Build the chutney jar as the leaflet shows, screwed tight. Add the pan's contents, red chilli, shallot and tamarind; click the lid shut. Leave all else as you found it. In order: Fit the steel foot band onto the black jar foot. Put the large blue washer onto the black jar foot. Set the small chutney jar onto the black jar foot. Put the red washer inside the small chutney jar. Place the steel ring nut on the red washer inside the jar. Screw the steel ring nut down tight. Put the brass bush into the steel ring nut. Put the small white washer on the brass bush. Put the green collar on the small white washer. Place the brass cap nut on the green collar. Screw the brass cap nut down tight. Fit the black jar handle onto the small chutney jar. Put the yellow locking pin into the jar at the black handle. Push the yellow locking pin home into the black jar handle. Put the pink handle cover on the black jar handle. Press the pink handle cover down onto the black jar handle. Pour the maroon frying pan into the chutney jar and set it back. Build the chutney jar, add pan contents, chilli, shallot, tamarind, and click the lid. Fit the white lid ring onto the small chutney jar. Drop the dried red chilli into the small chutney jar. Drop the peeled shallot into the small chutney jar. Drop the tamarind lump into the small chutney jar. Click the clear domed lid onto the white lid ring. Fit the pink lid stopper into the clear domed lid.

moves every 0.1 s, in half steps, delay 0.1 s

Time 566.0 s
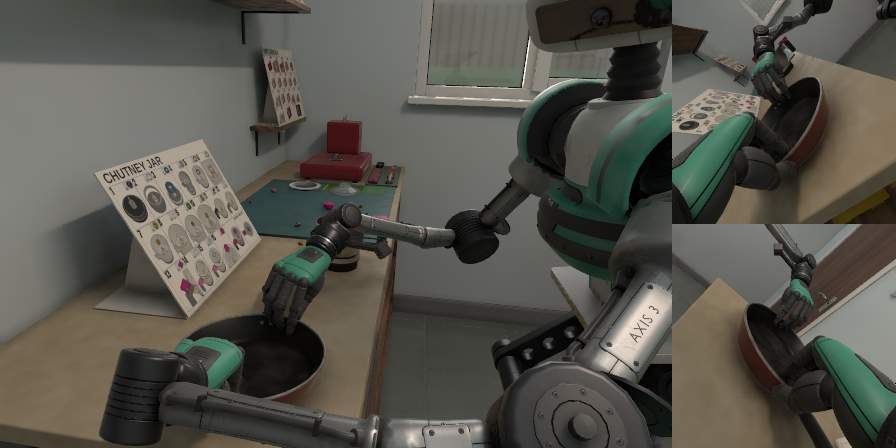C519 R484604419468590471464460416000t516542624i523553626m504553626r487555621l473553608e579588490 L469603370491592538477535409000t517459624i523447626m505447625r488446620l473442609e544565317

hold
R502498500500500500500
Rt501537479i496477489r501497499
hold
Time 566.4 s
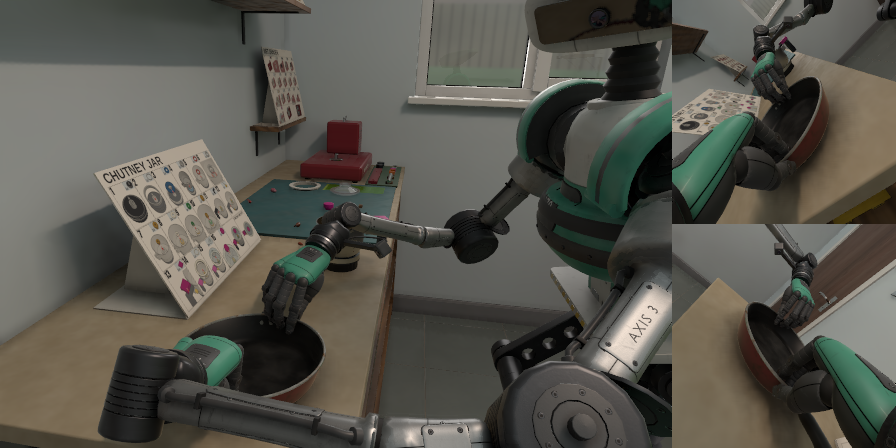C519 R484604419468590471464461415000t516542624i523553626m504552626r488555621l473553608e579588490 L468602370492592538477535409000t517459624i523447626m505447625r488446620l473442609e544565317

hold
hold
hold
hold
